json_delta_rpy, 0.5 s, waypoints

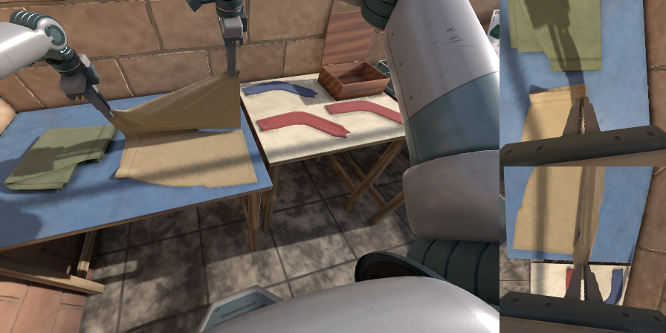R 761 -180 267, 22 -3 -98, 97 -10 22, 7. L 826 246 160, 21 -2 -98, 97 -10 22, 7. Base. Head -19 50. Camera 130 -25 566, 60 -21 -77, -32 -95 0

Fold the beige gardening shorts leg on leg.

{"right": {"position": {"x": 1.1, "y": 1.2, "z": 0.3}, "rotation": {"roll": -0.1, "pitch": -0.1, "yaw": 0.1}}, "left": {"position": {"x": 0.7, "y": 1.8, "z": 0.0}, "rotation": {"roll": 0.4, "pitch": -0.1, "yaw": 0.5}}, "base": {"forward": -0.6, "left": -0.2, "turn_left": 0.0}}
